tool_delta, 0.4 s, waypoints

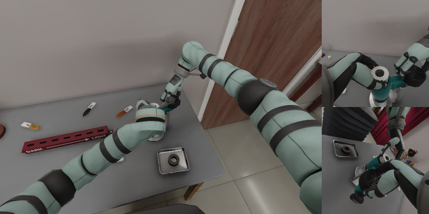R 53 487 451, -1 100 0, -76 -1 -65, 51, tips 14 7 104, 18 71 105, 3 70 105. L -27 464 386, 38 78 50, 80 1 -61, 40, tips 14 -9 105, 18 -63 106, 4 -62 105. Base. Camera 644, 1 76 65, 100 -1 0

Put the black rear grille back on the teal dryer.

R500499500501500500485t502525496i499484498m500492499 L501499498500500500508t500505500i500494500m500494500 B500500500
